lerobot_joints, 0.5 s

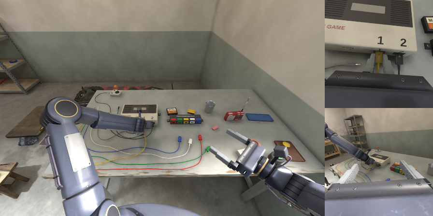R joints 24 -5 -7 141 84 68 34, 364 -160 287, 64 77 -7, 77 -64 -1, 110. L joints 25 47 31 107 60 -41 101, 591 230 39, 64 12 -76, 19 -98 0, 19. Torso joints 481. Camera 55 14 701, 73 12 -67, 17 -99 0
{"right_j1.pos": 24.2, "right_j2.pos": -4.9, "right_j3.pos": -6.9, "right_j4.pos": 141.0, "right_j5.pos": 83.7, "right_j6.pos": 68.1, "right_j7.pos": 34.3, "right_grip.pos": 100, "left_j1.pos": 25.0, "left_j2.pos": 47.5, "left_j3.pos": 31.4, "left_j4.pos": 107.1, "left_j5.pos": 60.2, "left_j6.pos": -41.5, "left_j7.pos": 100.6, "left_grip.pos": 18, "t1.pos": 480.7}

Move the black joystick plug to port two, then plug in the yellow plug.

{"right_j1.pos": 24.1, "right_j2.pos": -4.8, "right_j3.pos": -6.8, "right_j4.pos": 140.9, "right_j5.pos": 83.8, "right_j6.pos": 68.0, "right_j7.pos": 34.2, "right_grip.pos": 100, "left_j1.pos": 25.0, "left_j2.pos": 47.4, "left_j3.pos": 31.4, "left_j4.pos": 107.2, "left_j5.pos": 60.3, "left_j6.pos": -41.5, "left_j7.pos": 100.6, "left_grip.pos": 34, "t1.pos": 480.7}
